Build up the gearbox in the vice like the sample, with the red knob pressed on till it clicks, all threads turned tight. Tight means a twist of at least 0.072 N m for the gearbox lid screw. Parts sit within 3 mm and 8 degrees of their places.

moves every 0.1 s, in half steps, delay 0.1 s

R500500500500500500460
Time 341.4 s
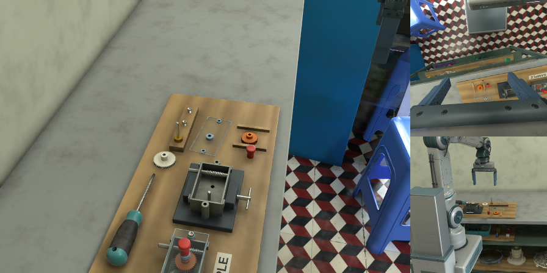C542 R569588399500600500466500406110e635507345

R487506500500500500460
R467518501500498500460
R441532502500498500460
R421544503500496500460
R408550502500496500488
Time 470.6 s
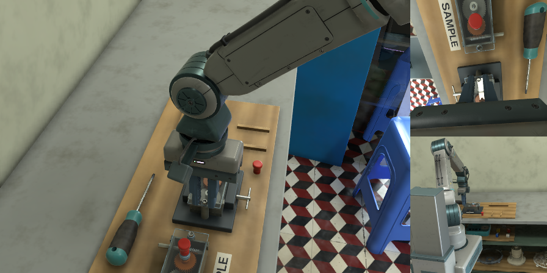C542 R500643366500600500401500517015e566532342

R500498500500382500500
R500498500500382500500
R500500500499384502500
R500500500499384502500
R502500501500384500500
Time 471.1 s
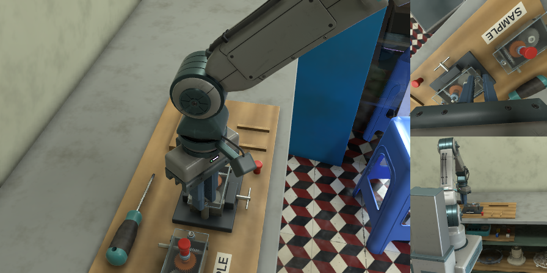C542 R500643366500600500434500425015e568531351

R500498500502382501500
R500500500500382500500
R502500501500382500500
R502502501500384500500
R500500500499384502500
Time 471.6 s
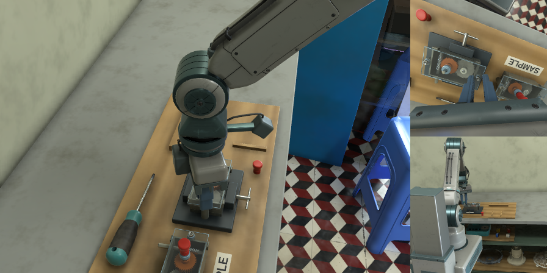C542 R500643366500600500531500405015e569531360

R500500500499390502500
R500500500500428500500
R500502500500470500500
hold
R500500500
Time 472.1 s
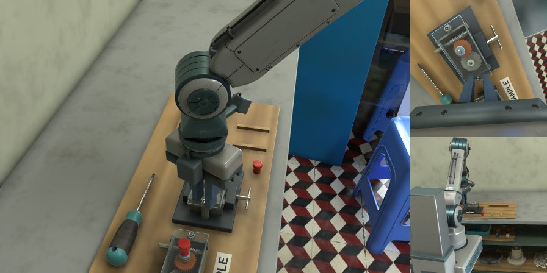C542 R500643366500600500581500441015e570531367

hold
R500492500
R500482500
R493476499505498497535
R477478499514492493500
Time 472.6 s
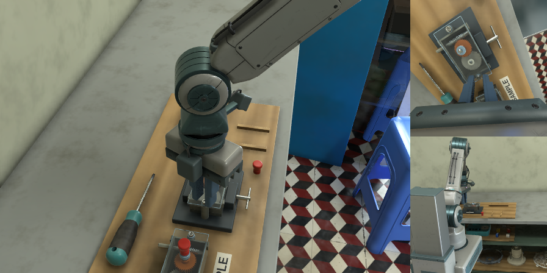C542 R500641366500600500580500441015e571531367

R462488499522488490500
R453498499529484488500
R450506499533484486500
R446508498534482485500
R446510498534482485500
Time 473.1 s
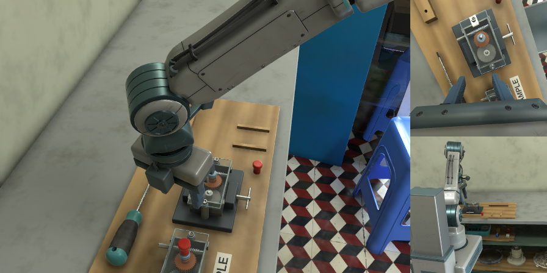C542 R489639366509597522587503451050e562537359

R448512500534482485500
R448516500534482485500
R448518500533482486500
R452518501533482486500
R457518500533482486500
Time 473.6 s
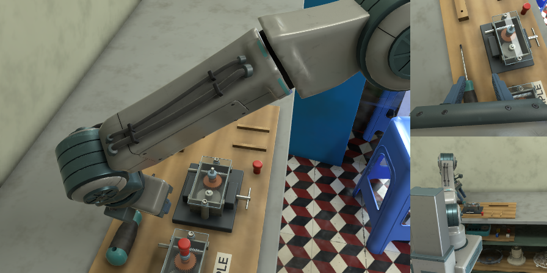C542 R476643366516585551594503466050e548555346

R467518501532482488500
R479516503528484489500
R490508502519490493500
hold
hold
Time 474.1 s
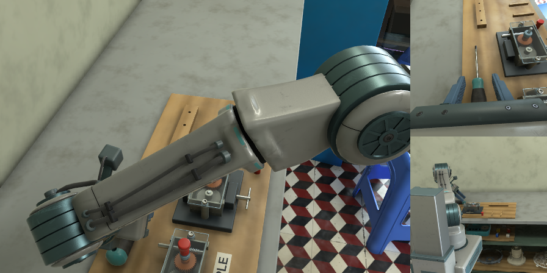C542 R470646366516570570598500478050e541571336

hold
hold
R499512507
R497524513500502500500
R498532511
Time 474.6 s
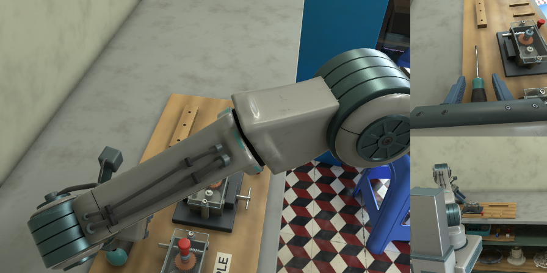C542 R470647367516569570598500478050e541571336

R499530504
R500522500
R500518500
hold
hold
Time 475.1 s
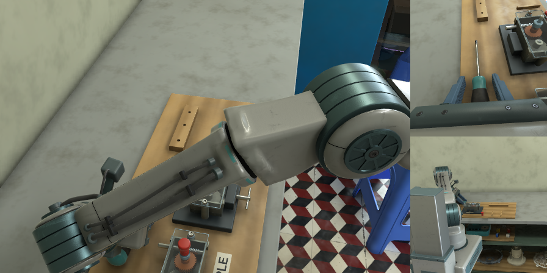C542 R469653368516569570597500477050e539576337

hold
R500500500500500500460
R500500500500500500460
R500500500500500500467
hold
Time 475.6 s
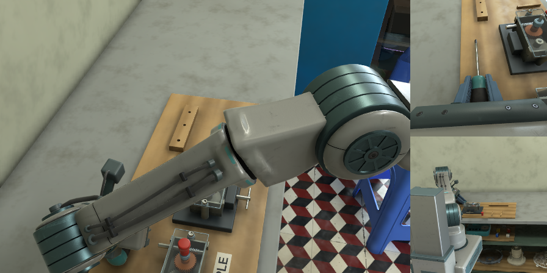C542 R469654368516569570597500477026e539576336

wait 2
R500488500
R503476500498500499500
R508462499489496498500
R517458499480492496500
R526452501473488495500
R533452502468486494500
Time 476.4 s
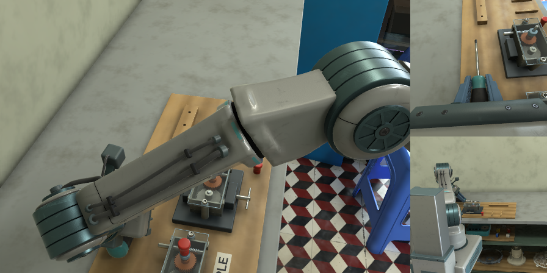C542 R471647367516574566598497480026e541568339

R534452503463486494500
R534452506463486494500
R535454509464486493500
R536456510464486493500
R536456513464484493500
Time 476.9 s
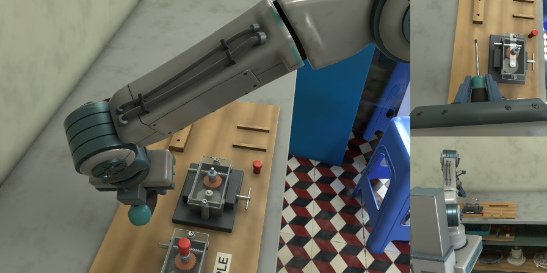C542 R479636368513589543599488495026e552548352

R535458514464484493500
R534460516464486493500
R532462517464486493500
R533464520464486493500
R533464523464484493500
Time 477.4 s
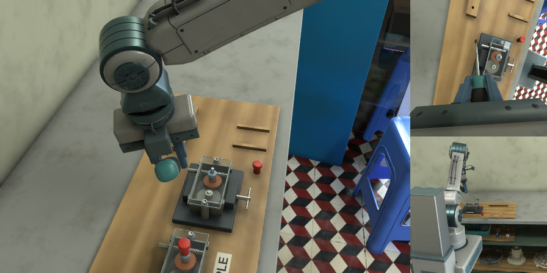C542 R488626372515598515598483512026e562539366

R530468523464486493500
R530468526464486493500
R530472526464486493500
R529474528464484493500
R529478528464484493500
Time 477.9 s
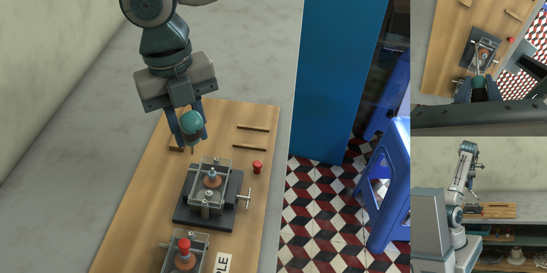C542 R496618378520597487594484530026e568537379

R528480529464484493500
R526484531464486493500
R526486531464486493500
R524492531464486493500
R518498531466486494500
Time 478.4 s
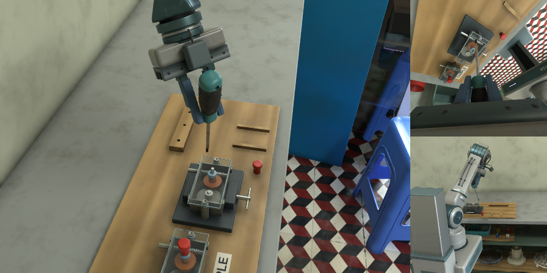C542 R503613385529587461588491546026e570543392

R511504528470488495500
R506506521476490495500
R501504511487494497500
hold
hold
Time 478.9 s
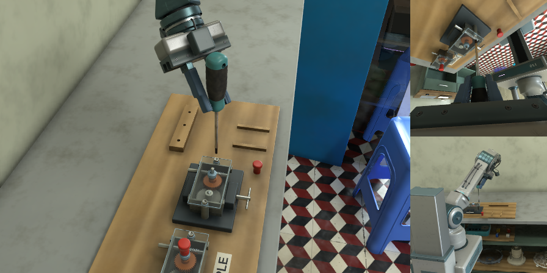C542 R506614391537575445583499556026e567554400

hold
hold
R500502500500498500500
R500506500500496500500
R500510500500494500500
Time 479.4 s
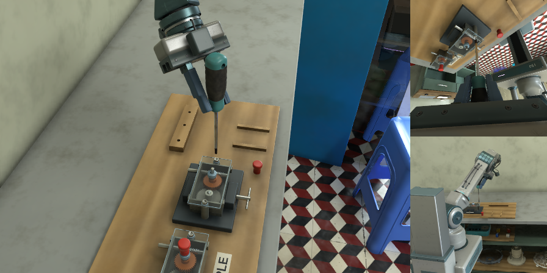C542 R506614391538575446583499556026e567554400

R500510497
R502508494
R505508494
R503508497
R500508500
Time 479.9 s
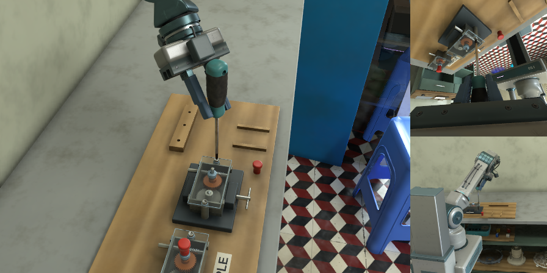C542 R506616390539575446581499558026e566555400

R499510502
R500508500
R500500500
hold
hold
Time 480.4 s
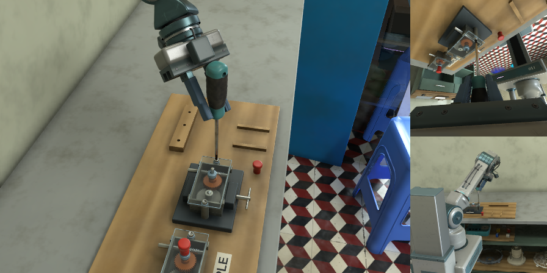C542 R506617390539575446581499558026e566555400

hold
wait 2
R500502500500508500500
R500504500500518500500
R500504500500528500500
R500504500501532498500
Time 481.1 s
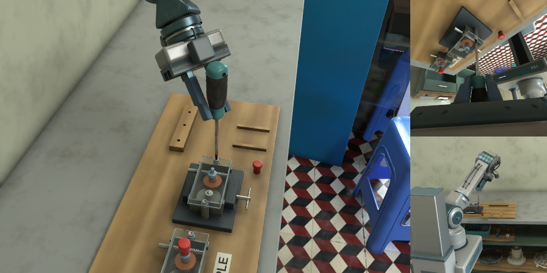C542 R506617390536575444584499554026e567554401

R500504500501534498500
R500504500501532498500
R500504503501528498500
R500504503501522498500
R500504503501514498500
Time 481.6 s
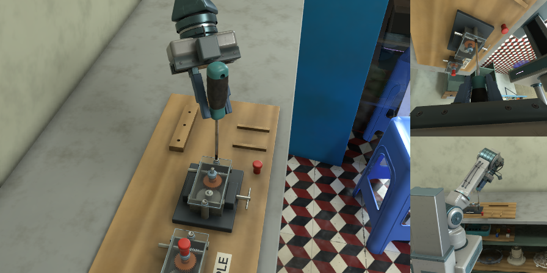C542 R506617390520575437595500530026e574549403

hold
hold
R500504500501508498500
R500504500501514498500
R500504500500520500500
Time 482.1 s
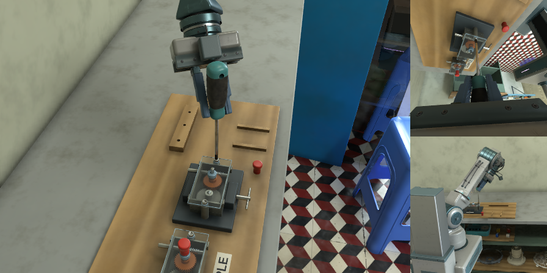C542 R506617390516575435597499524026e576547403

R502504501500520500500
R500504500501520498500
R499504502501516498500
hold
hold
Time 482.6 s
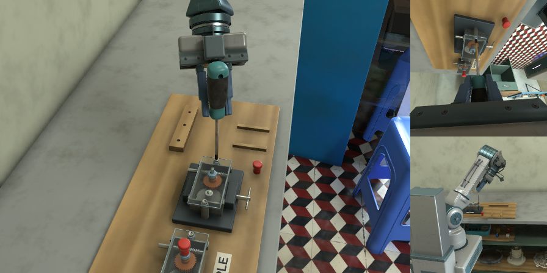C542 R506617390506575434600500509026e580543404

hold
R500502500501494498500
R502498501501486498500
R500488500501486498500
R501474496
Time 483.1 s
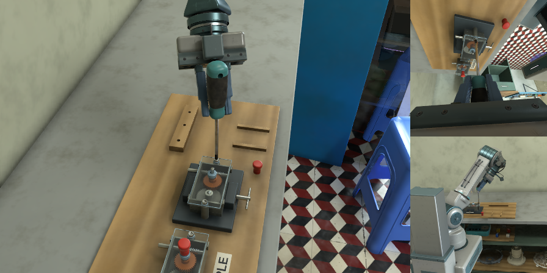C542 R506617390510575434599499514026e579544404

R496460478500494500500
R490456454500490500500
R482466429500484500500
R479482414500480500500
R479502414499478502500
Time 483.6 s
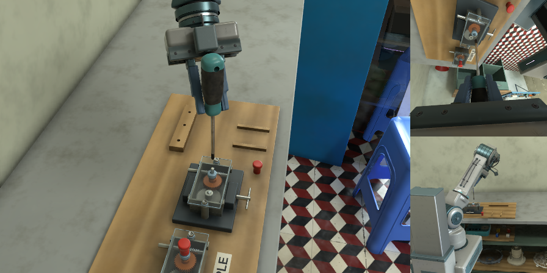C542 R503608380516575436597499523026e577542399

R482516426499480502500
R489524451500484500500
R494524474500488500500
R498518490500492500500
hold
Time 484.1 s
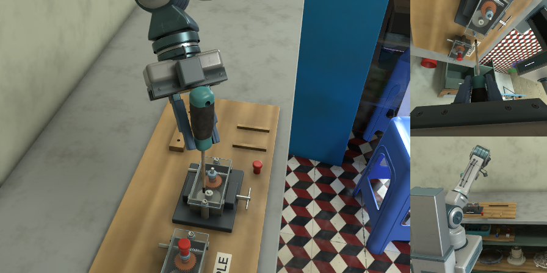C542 R500613366525575439593499537026e570545394

hold
hold
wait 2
R500504500
R500508500
R502512501498498499500
